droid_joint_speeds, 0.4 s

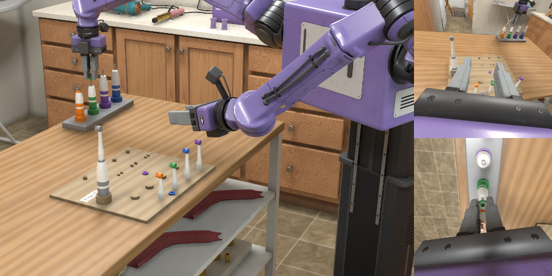R joints 143 58 -31 49 6 -80 -71, 348 -770 149, 0 0 -100, -62 78 0, 15. L joints 128 16 36 107 95 -40 38, 489 -97 242, 15 -96 -25, -99 -15 -1, 42. Torso joints 785. Base. Camera 1300 1019 742, -57 -73 -37, -79 62 0

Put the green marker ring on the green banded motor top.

[-0.11, 0.04, 0.07, -0.01, -0.02, 0.08, -0.03, 0.90, 0.00, 0.00, 0.00, 0.00, 0.00, 0.00, 0.00, 0.55, 0.000, 0.000, 0.000, 0.000]
